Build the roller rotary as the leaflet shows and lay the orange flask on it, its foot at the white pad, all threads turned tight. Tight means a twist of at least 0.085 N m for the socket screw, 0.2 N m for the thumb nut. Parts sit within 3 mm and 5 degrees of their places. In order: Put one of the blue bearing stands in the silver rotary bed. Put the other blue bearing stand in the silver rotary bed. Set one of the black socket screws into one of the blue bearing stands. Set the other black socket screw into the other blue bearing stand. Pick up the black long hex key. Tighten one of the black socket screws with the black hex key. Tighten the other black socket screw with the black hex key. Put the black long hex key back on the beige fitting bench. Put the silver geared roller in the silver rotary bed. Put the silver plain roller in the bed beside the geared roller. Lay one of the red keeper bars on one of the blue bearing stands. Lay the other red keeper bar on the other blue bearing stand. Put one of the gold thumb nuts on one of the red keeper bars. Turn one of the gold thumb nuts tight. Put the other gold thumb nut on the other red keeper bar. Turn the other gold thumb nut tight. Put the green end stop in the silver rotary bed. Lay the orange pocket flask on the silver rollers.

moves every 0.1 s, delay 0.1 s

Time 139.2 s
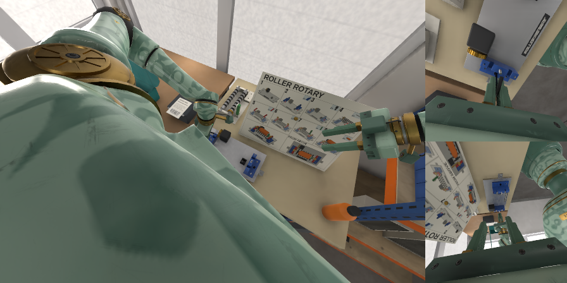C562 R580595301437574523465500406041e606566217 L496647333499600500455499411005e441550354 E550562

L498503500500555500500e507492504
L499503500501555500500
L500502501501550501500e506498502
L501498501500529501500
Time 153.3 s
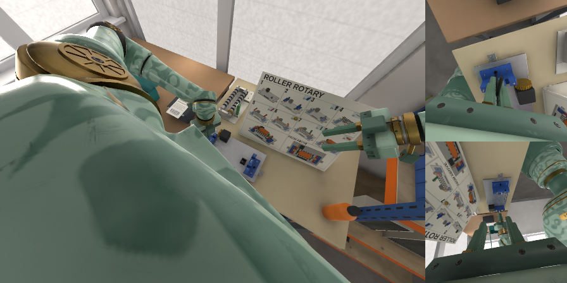C562 R580595301437574523465500406041e606566217 L496647333500600499596500528005e435555351 E550562

L500503499500557500500
L501503500500558500500e508496504
L500503502500558500500
L500503503500557500500
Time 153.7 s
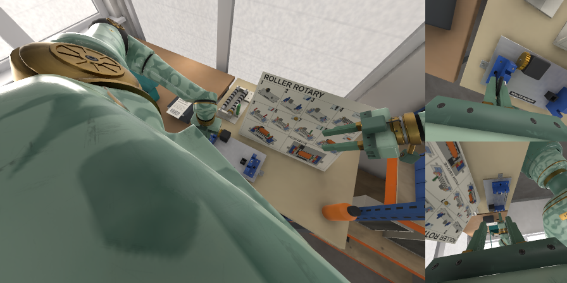C562 R580595301437574523465500406041e606566217 L496648333499600499589500455005e437554352 E550562

L499503502500557499500
L499502500500558499500
L500502500500558499500e506494504
L501502500500553500500
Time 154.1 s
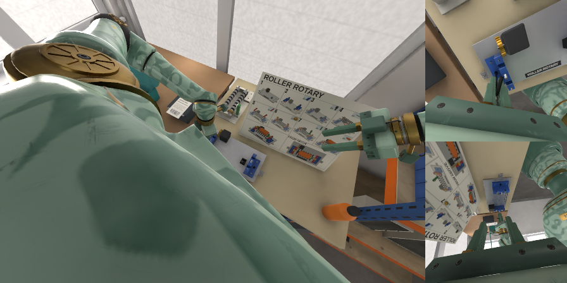C562 R580595301437574523465500406041e606566217 L495648333499600500524500403005e439552353 E550562

L501502500500533500500
L501502501500512500500
hold
hold
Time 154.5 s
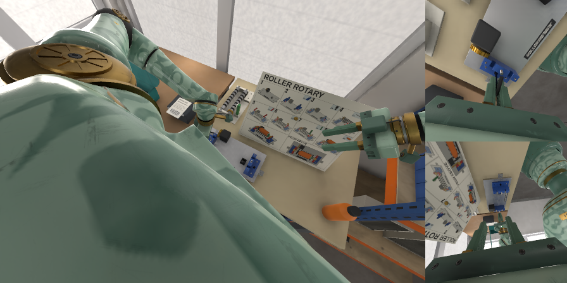C562 R580594301437574523465500406041e606566217 L495648333498600500474500403005e441550354 E550562

L501502500500508499500
L501503500500516499500
L501503501500518499500
L501503501500518499500
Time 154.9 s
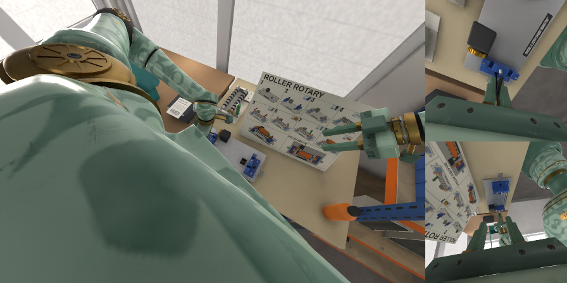C562 R580594301437574523465500406041e606566217 L495648333498600500460500408005e441550354 E550562

L501503501500519499500
L501503501500519499500
L501503501500518499500
L501503500500518499500
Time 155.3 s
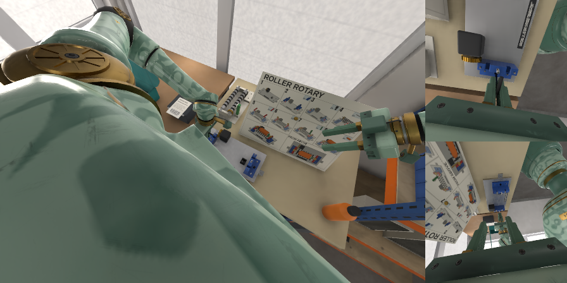C562 R580594301437574523465500406041e606566217 L495648333499600500439499421005e442550354 E550562

L501503500500519499500
L501503501500519499500
L502503501500518499500e505497502
L502503501500518499500
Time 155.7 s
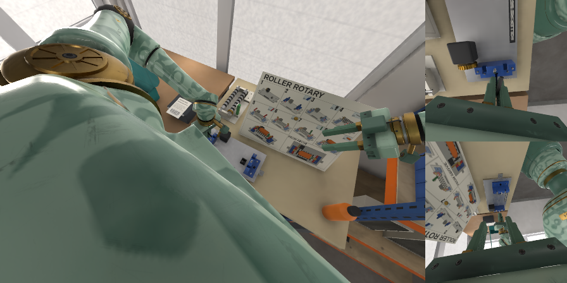C562 R580594301437574523465500406041e606566217 L495648333499600501420499440005e442549355 E550562

L502503501500519499500
L502503500500519499500
L502503500500519499500
L502503500500519499500
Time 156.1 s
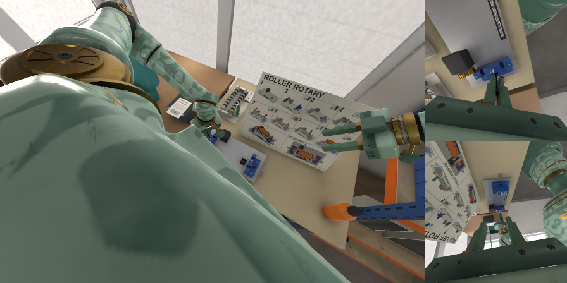C562 R580595301437574523465500406041e606566217 L495648333498600501407499464005e444548355 E550562

L502503500500518499500
L502503501500518498500
L502503501499519498500
L502503501499519499500e499503499
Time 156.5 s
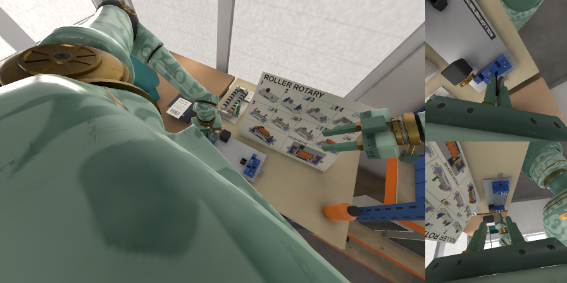C562 R580595301437574523465500406041e606566217 L495648333499600501400499494005e445547356 E550562

L502503500500519499500
L502503500500518498500
L502503500500518498500
L502503500500519498500
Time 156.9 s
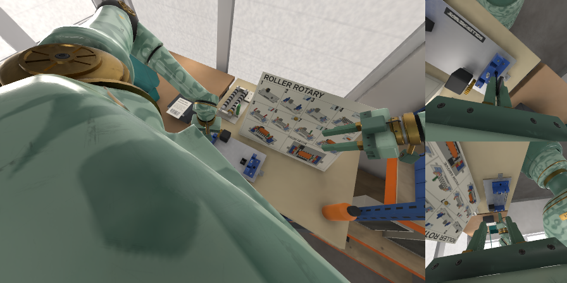C562 R580595301437574523465500406041e606566217 L495648333499600501402499518005e445547356 E550562

L502503501500519499500e499501500
L502503501500519499500
L502503500500518498500
L502503500500518498500
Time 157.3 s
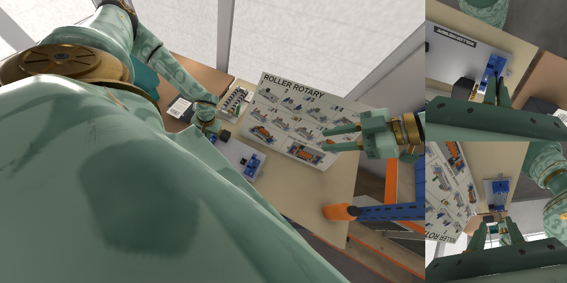C562 R580595301437574523465500406041e606566217 L495648333499600501412499547005e445547356 E550562

L503503500499519499500e499501500
L503503500499519499500
L502503500500519498500
L502503500500519498500
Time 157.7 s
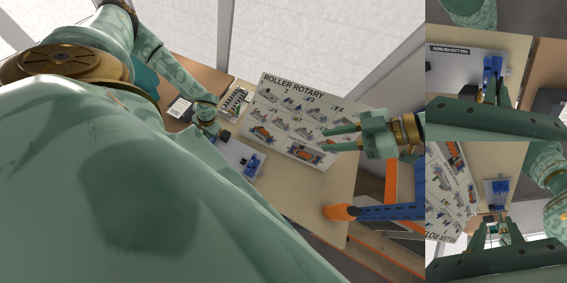C562 R580595301437574523465500406041e606566217 L495648333499600501428499569005e445547356 E550562

L503503500499519498500
L503503500499518498500e501501500
L503502500500518498500e497503499
L503502500500518498500
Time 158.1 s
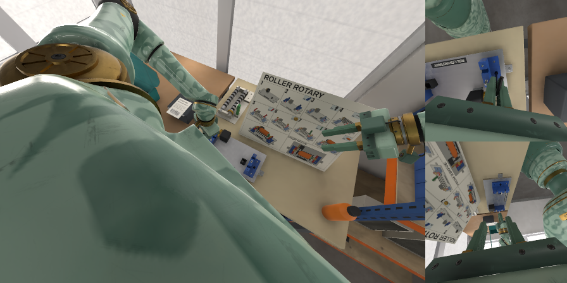C562 R580595301437574523465500406041e606566217 L495648333499600500446499584005e446546356 E550562

L503502500500511498500e497505498
L503502500500504498500
hold
hold
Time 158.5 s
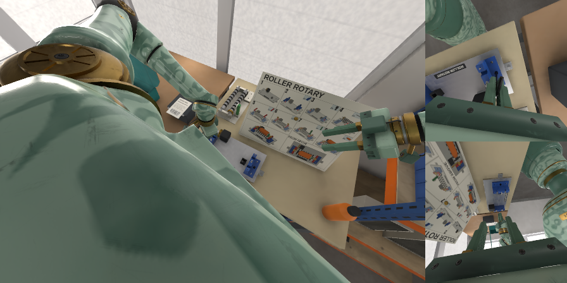C562 R580595301437574523465500406041e606566217 L495648333499600501460499592005e445547356 E550562

L503498500499498498500
L503494500499492498500
L501494500500473499500
L499497500500455500500
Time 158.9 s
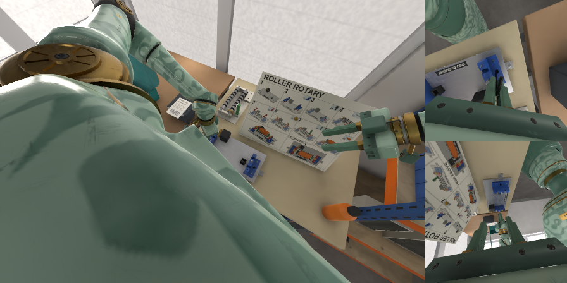C562 R580595301437574523465499406041e606566217 L496646333501600500450500587005e442547355 E550562

L499499500500447500500
L499500500500446500500
L499500500500445500500
L499500500500445500500
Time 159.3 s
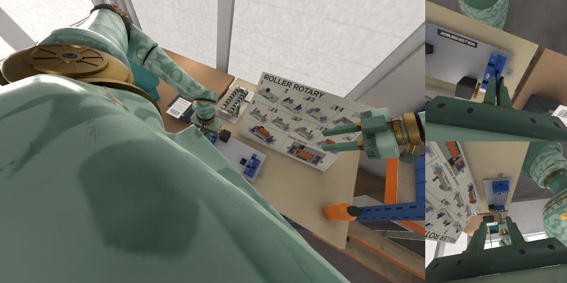C562 R580595301437574523465500406041e606566217 L496646333500600500406500535005e440549354 E550562

L499500500500445500500
L499499500501446500500
L499499500501446500500e499502499
L500500500500445500500
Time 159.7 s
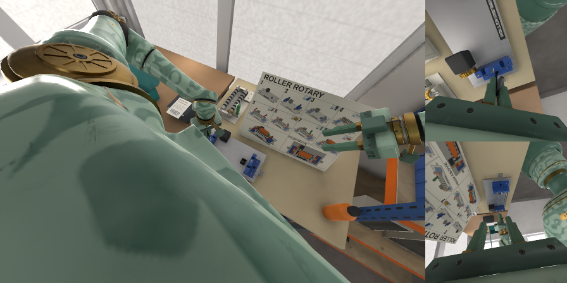C562 R580595301437574523465500406041e606566217 L495646333500600501416500445005e438551353 E550562

L500500500500445500500
L499500500500446500500
L499500499500446500500
L499500499501445500500
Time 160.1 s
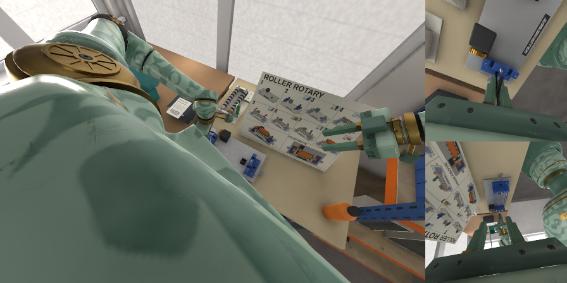C562 R580595301437574523465500406041e606566217 L495646333499600500485500401005e437553352 E550562

L500499500501445500500
L500499499500445500500
L500500499500445500500
L500500499501446500500
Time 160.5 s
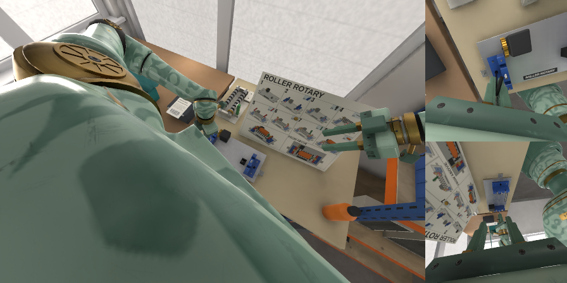C562 R580595301437574523465500406041e606566217 L495646333499600499555500416005e435555351 E550562

L500500499501446500500e498501499
L500500500500445500500
L500499500500445500500
L499500499500446500500
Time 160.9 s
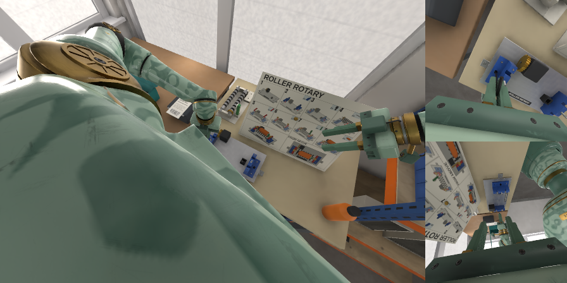C562 R580595301437574523465500406041e606566217 L495646333500600499600500495005e434556349 E550562

L500500500501446500500
L500500500501445500500
L500500499500445500500
L500500500500449500500
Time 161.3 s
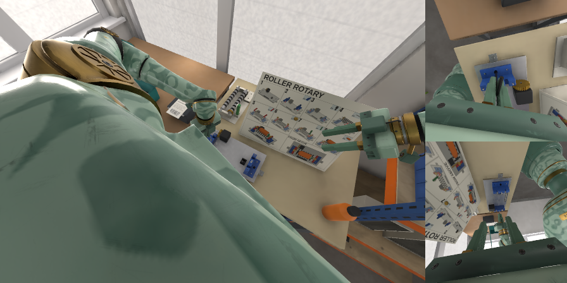C562 R580595301437574523465500406041e606566217 L496647333500600500571500570005e432559348 E550562

L500502500500469500500
L500504499500489500500
L500504500
L499503500
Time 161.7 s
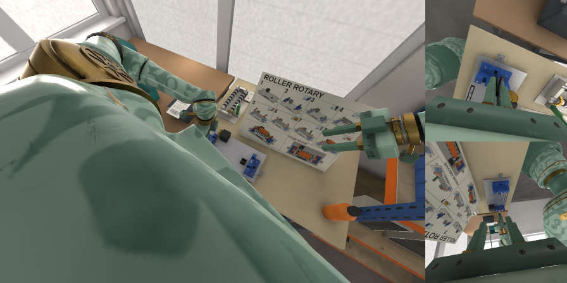C562 R580595301437574523465500406041e606566217 L496647333501600500539500592005e432560347 E550562

L499502500
hold
hold
L500503500500508500500
L500503500500516500500
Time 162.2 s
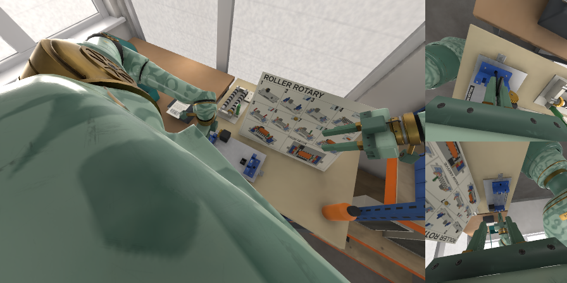C562 R580595301437574523465500406041e606566217 L496648333501600500539500592005e432560347 E550562

L499503500500519500500
L499503501500519500500e503496503
L498503500500519500500
L498503500500518500500
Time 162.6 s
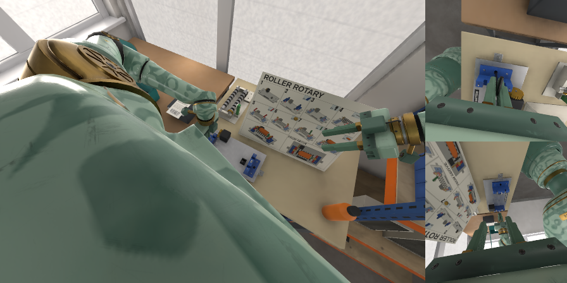C562 R580595301437574523465500406041e606566217 L496648333501600499564500577005e433559348 E550562

L498503500500514501500
L499503500500509501500
L499503500500507500500
L499503500500507500500
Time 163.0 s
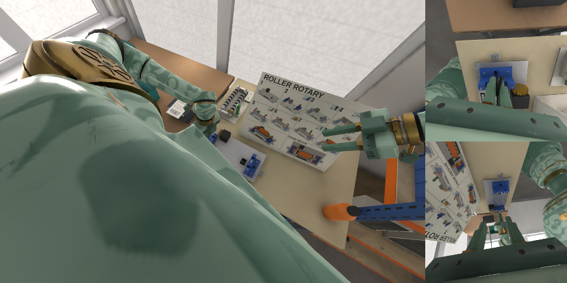C562 R580595301437574523465500406041e606566217 L496648333500600500575500566005e433558349 E550562

L499503499500507500500
L499503499500507501500
L499503499500507501500
L500502500499506500500
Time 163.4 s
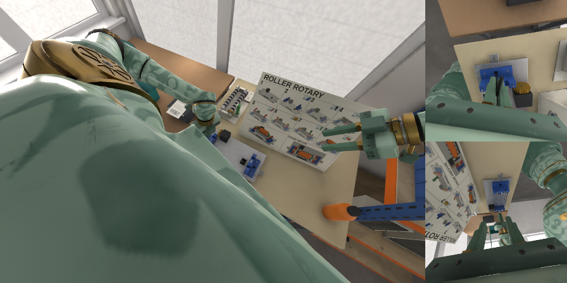C562 R580595301437574523465500406041e606566217 L495648333500600500582500557005e433559349 E550562

L499502500499506500500
L500502500500507500500
L500502499500507500500
L500502499500507500500
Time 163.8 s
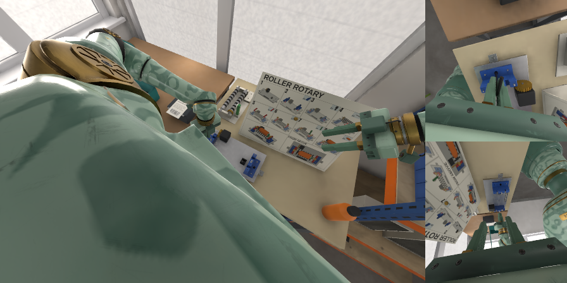C562 R580595301437574523465500406041e606566217 L495648333500600499587500550005e433558349 E550562

L500502499500512499500
L500502499500517499500
L500502499499518500500
L501502499499519500500
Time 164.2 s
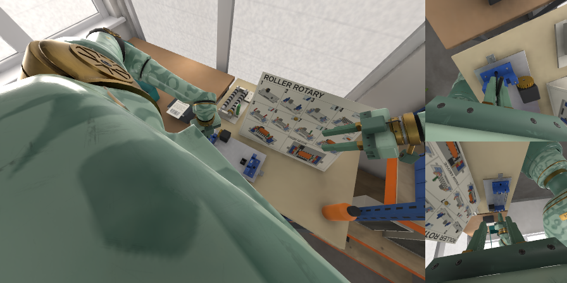C562 R580595301437574523465500406041e606566217 L495648333500600500594500535005e434558349 E550562

L501500499500519500500
L501500500500519500500
L501500500499518499500
L501500500499517499500
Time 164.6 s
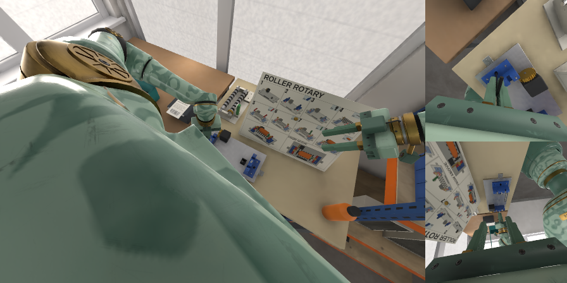C562 R580595301437574523465500406041e606566217 L496649333499600500600501507005e435558349 E550562

L501500500500514499500
L500500500500497500500
hold
hold
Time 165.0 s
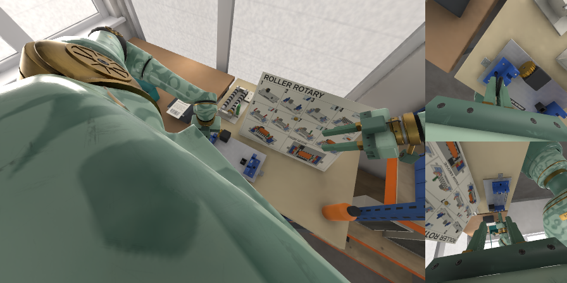C562 R580595301437574523465500406041e606566217 L496649333499600499600501494005e435558349 E550562

hold
hold
L500499500500505499500
L500499501501510499500
L500499501501508499500
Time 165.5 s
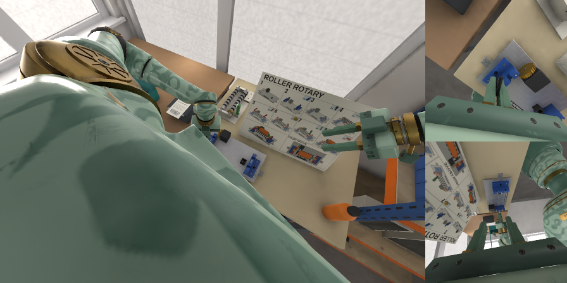C562 R580595301437574523465500406041e606566217 L495649333500600499600500491005e434558349 E550562

hold
hold
L500499501500506500500
L500499501500511500500
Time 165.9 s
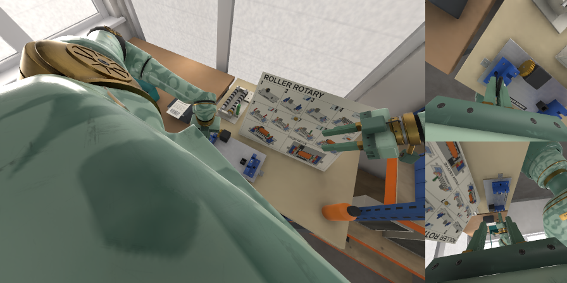C562 R580595301437574523465500406041e606566217 L495649333500600499599500487005e434557349 E550562

L500499501501508500500
hold
hold
L500499501500507500500
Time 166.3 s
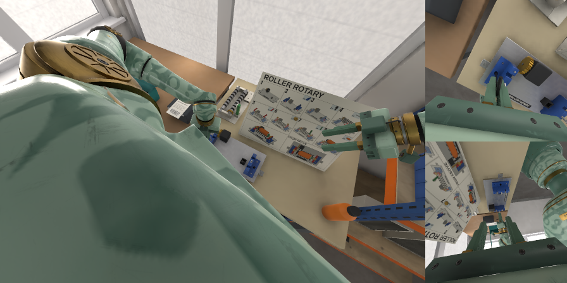C562 R580595301437574523465500406041e606566217 L495649333500600499597500477005e434557349 E550562

L500499501500512500500
L500499501501508500500
L500499500501503500500
hold
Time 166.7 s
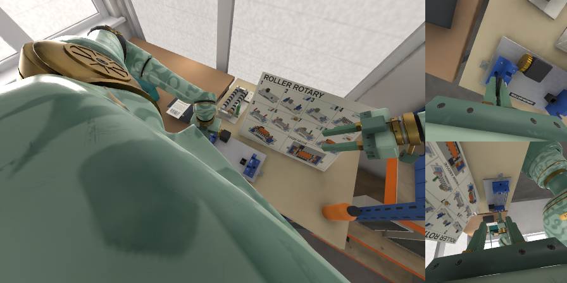C562 R580595301437574523465500406041e606566217 L495649333500600499595500467005e435557350 E550562

hold
L500498501500494500500
L500496501500490500500
L500486500500498500500
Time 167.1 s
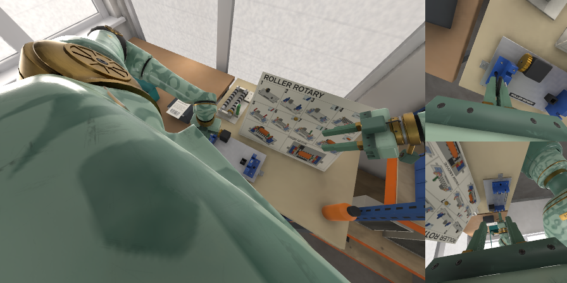C562 R580595301437574523465500406041e606566217 L495649333500600499596500470005e435557349 E550562

L501474500501510499500
L504463498500515498500
L508455496500516497500
L514453495500523495500
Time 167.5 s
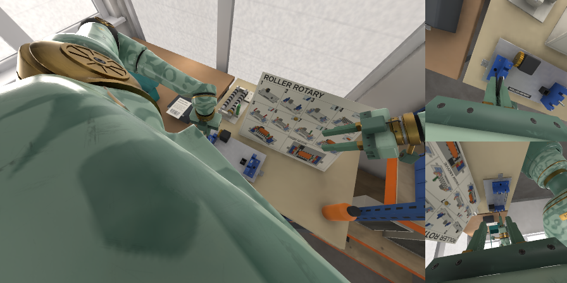C562 R580595301437574523465500406041e606566217 L496638333502600500593498462005e432552350 E550562

L520455494500531492500
L523459493500535491500
L523463492501536491500
L524469492502535490500
